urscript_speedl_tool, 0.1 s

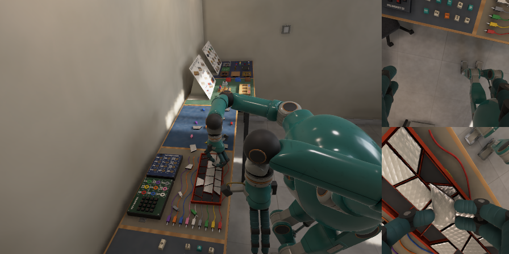R 65 732 849, 2 100 -1, 69 -2 -72, 23, tips 0 -22 129, 12 18 131, -12 19 130. L 120 520 374, 0 100 0, 5 0 100, 126, tips 0 75 145, 12 -74 147, -12 -74 147. Base. Camera 786, -4 52 85, 100 8 0

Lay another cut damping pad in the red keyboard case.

speedl(in_tool([-0.240, 0.162, 0.020, -0.04, 0.02, -0.88]), a=5) # right
rq_move(238) # right
set_thumb([0.000, 0.000, 0.000]) # right
set_index([0.000, 0.000, 0.000]) # right
set_middle([0.000, 0.000, 0.000]) # right
speedl(in_tool([0.000, 0.000, 0.000, 0.00, 0.00, 0.00]), a=5) # left
rq_move(0) # left
set_thumb([0.000, 0.000, 0.000]) # left
set_index([0.000, 0.000, 0.000]) # left
set_middle([0.000, 0.000, 0.000]) # left
set_base([0.000, 0.000, 0.00])
